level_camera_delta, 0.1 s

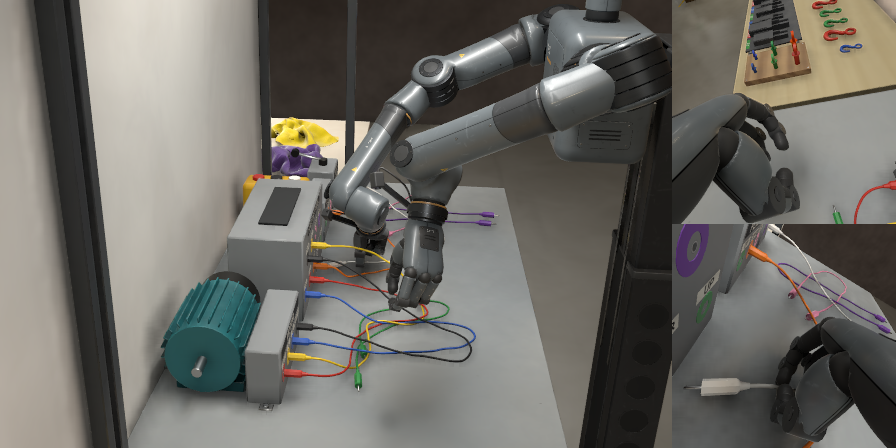R 71 839 1694, -12 99 9, 32 -5 95, 0, tips 18 36 107, 24 49 109, 6 44 69, -13 41 61. L 99 644 1165, -36 93 10, -19 -17 97, 9, tips 17 -28 107, 26 -65 109, 6 -44 75, -13 -40 67. Base. Camera 847, 0 40 92, 100 -1 0

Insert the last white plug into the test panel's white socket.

R528496527500500500501t500508496i499491493m500500498r500500498 L501500500500500500501t500500500i500499500m500500500r500500499 B500500500
